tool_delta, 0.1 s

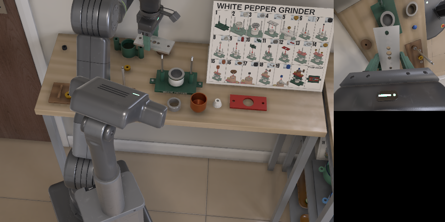R -43 1189 1181, -1 100 0, -37 0 -93, 58. Base. Camera 1372, 1 80 59, 100 -1 0

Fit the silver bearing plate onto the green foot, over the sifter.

R547501503500500483490
